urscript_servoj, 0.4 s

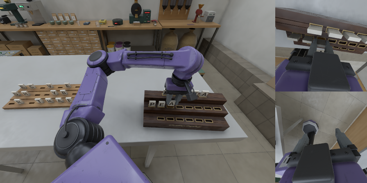R joints 166 51 29 62 7 -156 70, 431 -519 1386, 0 0 -100, -17 -99 0, 94. L joints 108 49 92 112 -30 -124 150, 437 158 1176, 0 0 -100, 67 -74 0, 29. Torso joints 839. Base. Head 45 46. Camera 107 57 1556, 49 49 -72, 71 -71 0
servoj([2.9052, 0.8946, 0.5129, 1.0810, 0.1307, -2.7201, 1.2289]) # right
rq_move(0) # right
servoj([1.8836, 0.8483, 1.6025, 1.9596, -0.5276, -2.1567, 2.6212]) # left
rq_move(177) # left
set_torso([0.839])
set_base([0.000, 0.000, 0.0000])
set_head([0.7880, 0.8026])

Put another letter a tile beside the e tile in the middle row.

servoj([1.8624, 0.8543, 1.5971, 1.9738, -0.5631, -2.1318, 2.6087]) # left
rq_move(218) # left
set_base([0.000, 0.000, -0.0002])
set_head([0.7851, 0.8013])
